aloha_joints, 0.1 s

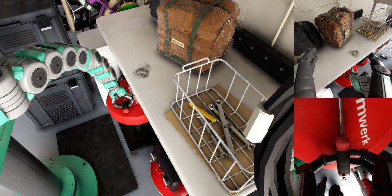R joints -22 31 -20 11 -29 16 89, 560 248 480, 28 -15 -95, 95 -10 29, 26, tips 0 -22 129, 12 21 130, -12 22 130. L joints 37 -1 25 35 -4 4 18, 538 328 1070, 78 -26 -57, -40 -91 -13, 126, tips 0 75 145, 12 -74 147, -12 -74 147. Camera 571 -488 1385, 10 64 -76, 97 -22 -5
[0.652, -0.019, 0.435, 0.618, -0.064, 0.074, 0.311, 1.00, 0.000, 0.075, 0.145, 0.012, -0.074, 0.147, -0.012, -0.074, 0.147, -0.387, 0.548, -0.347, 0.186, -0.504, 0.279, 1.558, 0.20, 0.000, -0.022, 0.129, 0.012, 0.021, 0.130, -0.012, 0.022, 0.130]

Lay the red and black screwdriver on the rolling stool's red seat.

[0.652, -0.019, 0.435, 0.618, -0.064, 0.074, 0.312, 1.00, 0.000, 0.075, 0.145, 0.012, -0.074, 0.147, -0.012, -0.074, 0.147, -0.386, 0.546, -0.348, 0.187, -0.499, 0.278, 1.557, 0.22, 0.000, -0.022, 0.129, 0.012, 0.021, 0.130, -0.012, 0.023, 0.130]
